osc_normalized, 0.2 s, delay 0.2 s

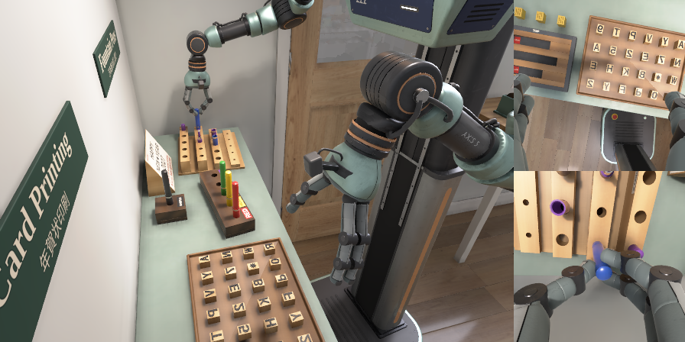R 393 -567 124, 10 3 -99, 100 -2 10, 3, tips 0 -10 144, 12 9 146, -12 9 146. L 402 264 269, 37 0 -93, 0 -100 0, 126, tips 0 75 145, 12 -74 147, -12 -74 147. Base. Camera 617 559 625, -31 -77 -56, -93 38 0

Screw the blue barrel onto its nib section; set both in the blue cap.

[0.007, -0.004, -0.001, 0.003, 0.000, 0.624, 1.00, 0.000, 0.000, 0.000, 0.000, 0.000, 0.000, 0.000, 0.000, 0.000, 0.000, 0.000, 0.000, 0.000, 0.000, 0.000, -1.00, 0.000, 0.000, 0.000, 0.000, 0.000, 0.000, 0.000, 0.000, 0.000, 0.000, 0.000, 0.000]
